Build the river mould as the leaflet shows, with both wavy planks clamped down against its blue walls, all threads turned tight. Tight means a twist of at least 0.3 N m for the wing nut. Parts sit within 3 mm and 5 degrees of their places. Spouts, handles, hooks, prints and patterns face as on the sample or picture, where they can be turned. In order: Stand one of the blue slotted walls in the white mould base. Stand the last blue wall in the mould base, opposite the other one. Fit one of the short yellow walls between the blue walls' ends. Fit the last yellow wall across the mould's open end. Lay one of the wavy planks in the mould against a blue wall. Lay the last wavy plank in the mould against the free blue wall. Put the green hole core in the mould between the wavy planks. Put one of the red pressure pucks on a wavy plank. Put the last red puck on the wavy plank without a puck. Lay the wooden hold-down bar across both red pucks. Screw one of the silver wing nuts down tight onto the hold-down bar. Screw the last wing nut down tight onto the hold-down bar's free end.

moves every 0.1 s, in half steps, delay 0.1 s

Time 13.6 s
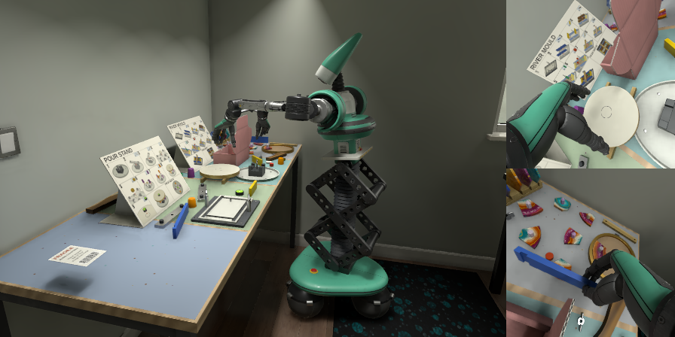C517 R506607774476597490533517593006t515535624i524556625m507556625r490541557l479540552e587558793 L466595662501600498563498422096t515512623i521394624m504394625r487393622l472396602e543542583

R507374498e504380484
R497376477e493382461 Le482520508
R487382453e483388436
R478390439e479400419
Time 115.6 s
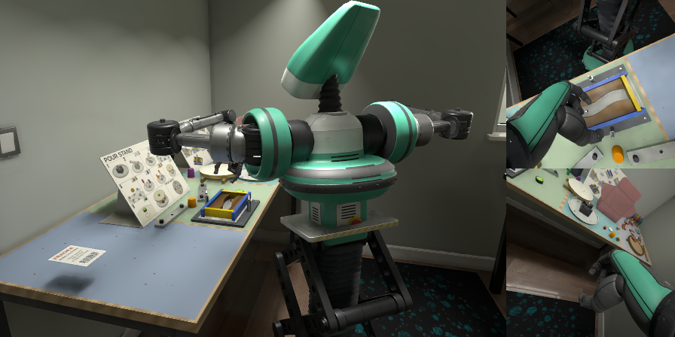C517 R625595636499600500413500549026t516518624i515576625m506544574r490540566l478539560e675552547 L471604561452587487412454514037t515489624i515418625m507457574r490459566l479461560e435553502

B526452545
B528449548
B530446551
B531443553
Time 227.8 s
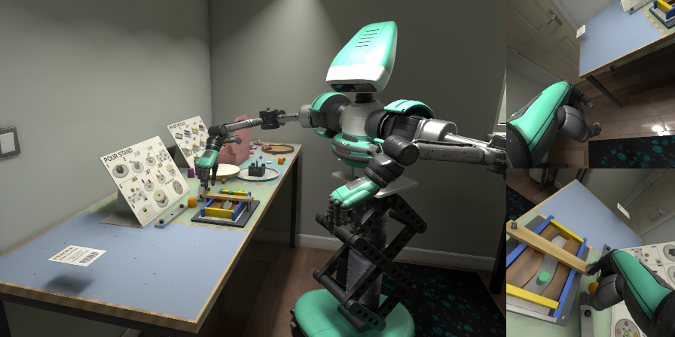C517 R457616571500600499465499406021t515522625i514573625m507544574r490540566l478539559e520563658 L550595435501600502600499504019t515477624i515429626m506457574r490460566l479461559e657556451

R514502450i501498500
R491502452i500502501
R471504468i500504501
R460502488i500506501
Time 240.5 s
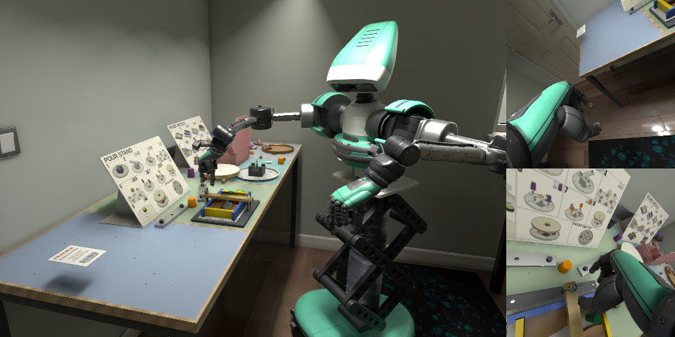C517 R454609568500600500438500578034t515513624i515580626m506544574r490540566l479539559e508556624 L550596434500600502600500504019t515477624i515429626m506457574r490460566l479461559e657556451

R540496621500490500500e537492633
R542498624500490498500e552494632
R541500625500492498500e563496622
R539500625500492498500
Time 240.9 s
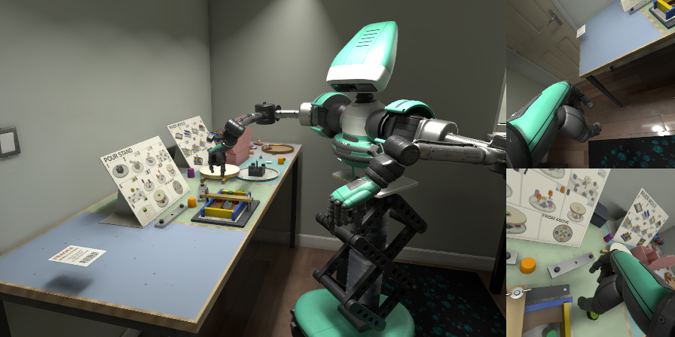C517 R462608593500600500433500574035t515513624i515581626m506544574r490540566l479539559e515555651 L550595434500600502600500504019t515477624i515429626m506457574r490460566l479461559e657556451

R542500624502490500500
R542498624502490500500
R542498624500492500500
R542498624500492498500
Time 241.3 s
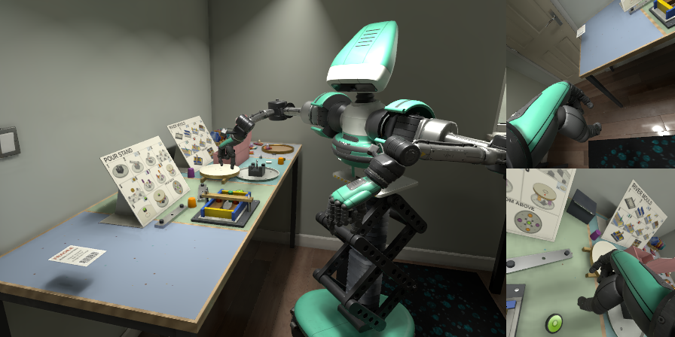C517 R469608618500600500428500569035t515512624i515581626m506544574r490540566l479539559e533554674 L550595434500600502600499504019t515477624i515429626m506457574r490460566l479461559e657556451

R542500624500490498500
R539498625500490500500e627496554
R539498625500492500500e626500539
R542498624500492500500
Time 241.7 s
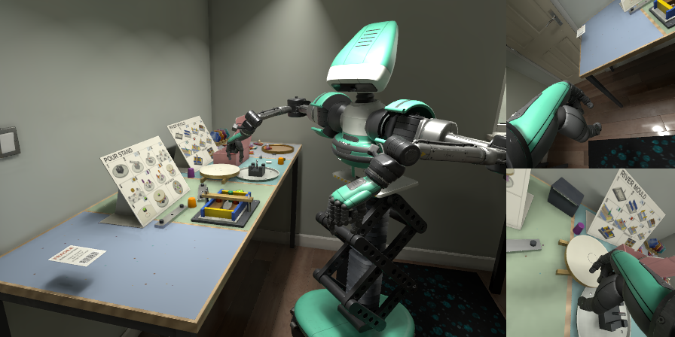C517 R477608644501600500423501564035t515512624i515581626m506544574r490540566l479539559e559553688 L550595434500600502600500504019t515477624i515429626m506457574r490460566l479461559e657556451

R542500624502492500500
R541498625502492500500
R541498625500490500500e594498496
R541498625500490500500e582502491
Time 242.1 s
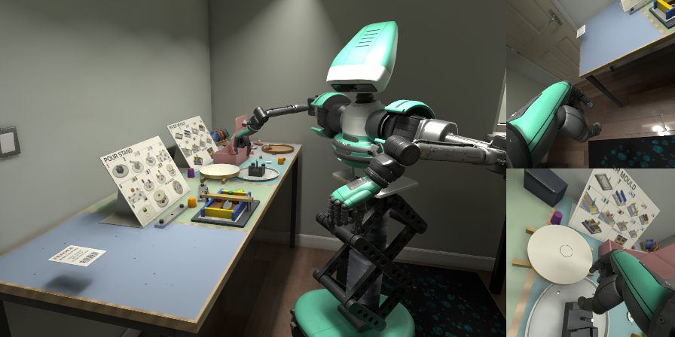C517 R485607670501600500419501559035t515512624i515581626m506544574r490540566l479539559e584552692 L550595434500600502600500504019t515477624i515429626m506457574r490460566l479461559e657556451

R542500624500492502500e564502489
R540500623501492502500e548500489
R540498623502490500500e533500492
R542500622500490500500e518504494
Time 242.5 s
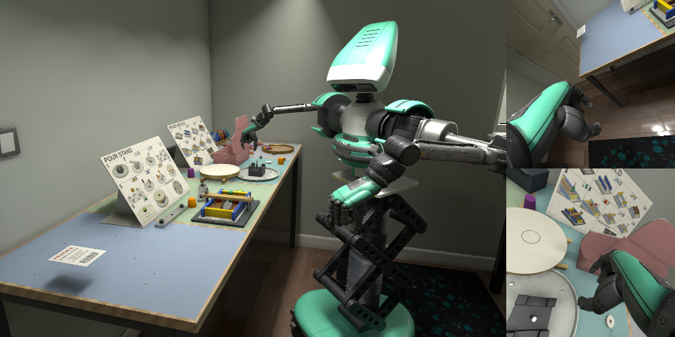C517 R493607696500600500416500554035t515512624i515581626m506544574r490540566l479539559e601552689 L550595434500600502600500504019t515477624i515429626m506457574r490460566l479461559e657556451

R542498622500490500500e511508497
R542500624502490500500e496514501
R540500623502490500500e482518506
R540506621500492500500e471524509
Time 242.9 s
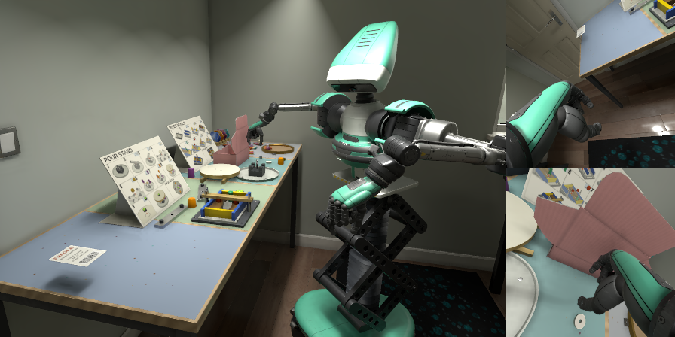C517 R501607722501600500412501548035t515512624i515581626m506544574r490540566l479539559e606553687 L550595434500600502600500504019t515477624i515429626m506457574r490460566l479461559e657556451

R539514619500492500500
R536538604502492500500
R529564581502492500500
R520570546
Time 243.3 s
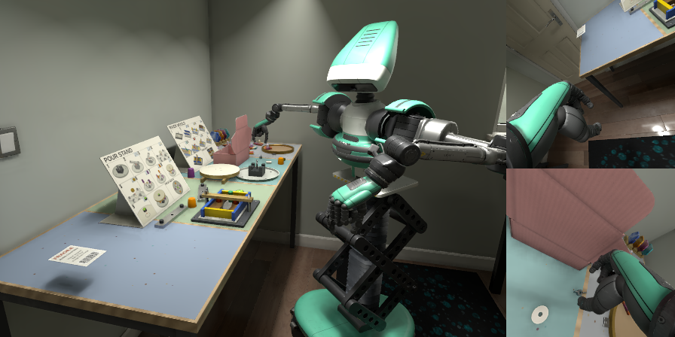C517 R508610747500600499409501542035t515512624i515581626m506544574r490540566l479539559e602558689 L550595434500600502600500504019t515477624i515429626m506457574r490460566l479461559e657556451

R508560516
R502536499
R503516495
hold
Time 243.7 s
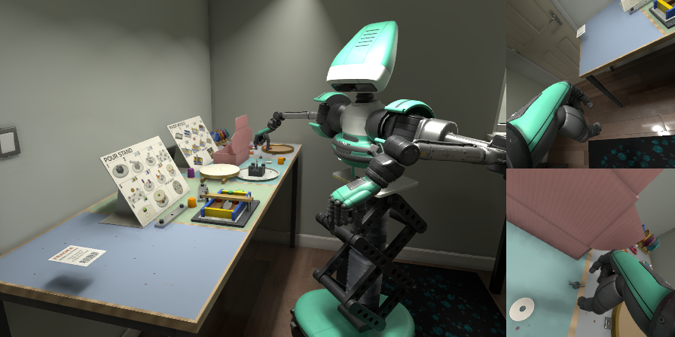C517 R510622754501600500409501540035t515512624i515581626m506544574r490540566l479539559e598563689 L550595434500600502600499504019t515477624i515429626m506457574r490460566l479461559e657556451

hold
R498512500500502500500t500503500i500498500
R492524500500504498500t500507500i500495500
R492538500500506498500t500506500
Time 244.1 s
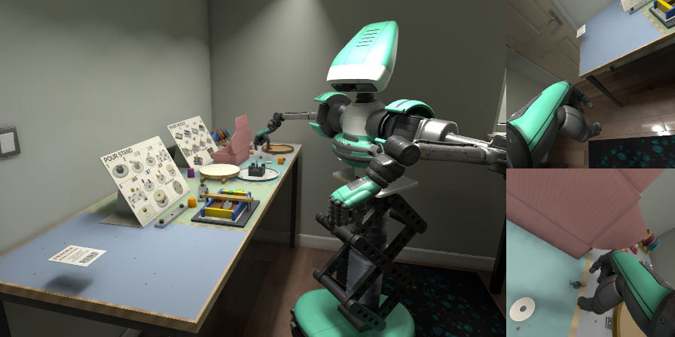C517 R510623754501600500409501541034t515513624i515581626m506544574r490540566l479539559e598563689 L550595434500600502600500504019t515477624i515429626m506457574r490460566l479461559e657556451

R496542499500506498500t500505500i500495500
R501542496t500504500i500495500
R503534497500502500500i500494500
R503520497t500504500i500494500
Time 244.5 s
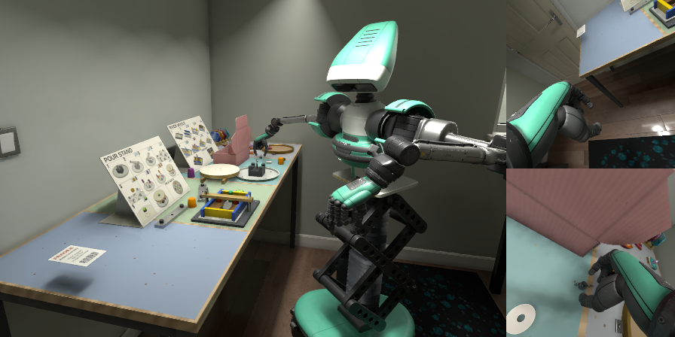C517 R508632754502600500410502544024t515520624i515574626m506544574r490540566l479539559e594565690 L550595434500600502600499504019t515477624i515429626m506457574r490460566l479461559e657556451

Rt500504500i500494500
Rt500504500i500494500
Rt500504500i500494500
Rt500505500i500494500
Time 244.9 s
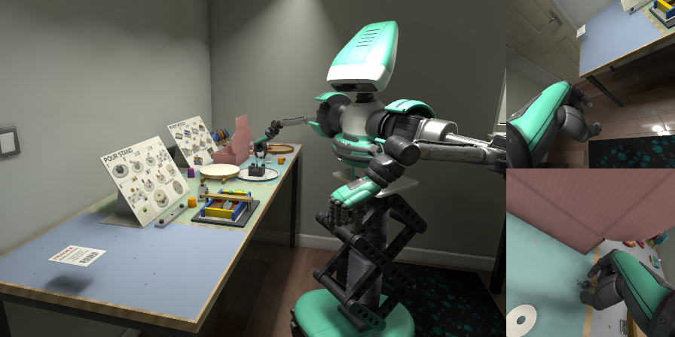C517 R508634754502600500410502544016t515524625i515567626m506544574r490540566l479539559e594566690 L550595434500600502600500504019t515477624i515429626m506457574r490460566l479461559e657556451

Rt500505500i500494500
Rt500505500i501493500
Rt500505500i501493500
Rt500505500i501493500
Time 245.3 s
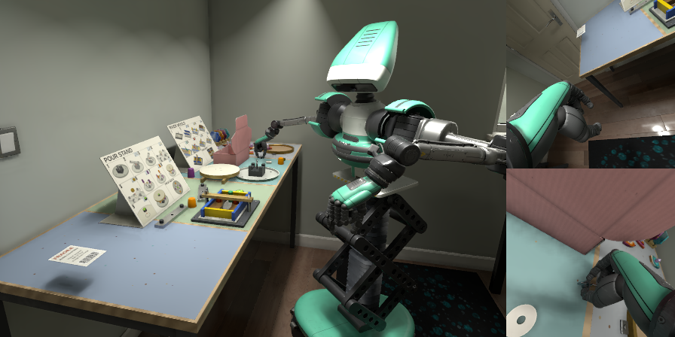C517 R508634754502600500410502544007t515530625i516560626m506544574r490540566l479539559e594566690 L550595434500600502600500504019t515477624i515429626m506457574r490460566l479461559e657556451

Rt500503499i500496498
Rt501507498i501492497m500500498r500501498l500500499
Rt501512496i502489495m500500497r500500497l501500497
R503498497t501513496i502489496m500500497
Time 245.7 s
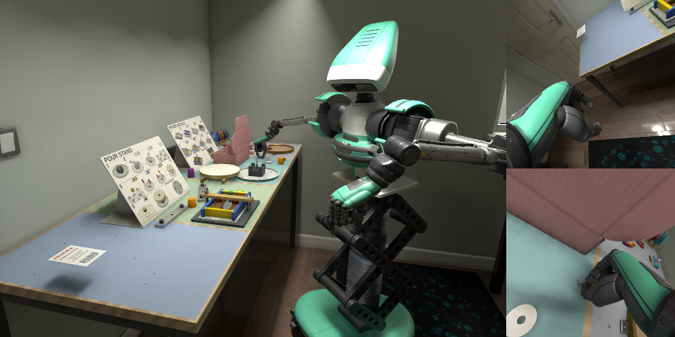C517 R508634754502600500410502544005t515530625i516557626m506544574r490540566l478539559e594566690 L550595434500600502600500504019t515477624i515429626m506457574r490460566l479461559e657556451

R503478497t501513496i502488496m500500497r500500497l501501497
R503454495m500500497r500500497l501501498
R501422488i502487496m500500497r500500497l500500498
R498400475500496500500m500500497r500500497l500500498
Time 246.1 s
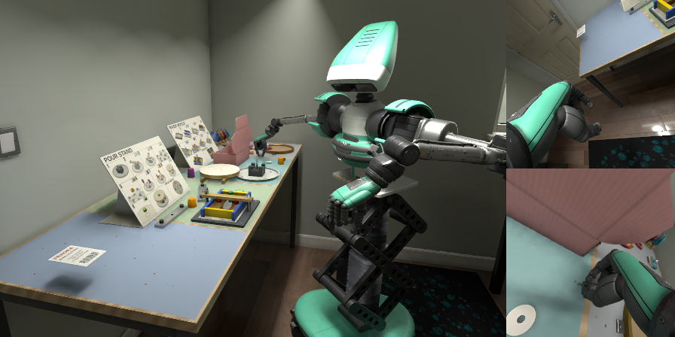C517 R508630754502600500410502544004t515532624i516558626m506544570r490540562l479540556e595564690 L550595434500600502600499504019t515477624i515429626m506457574r490460566l479461559e657556451

R489402444500486500500
R480422413498476500500m500500497r500501497l500501498
R474454389498470501500
R470480377498468501500m500500497l500501498e507504498
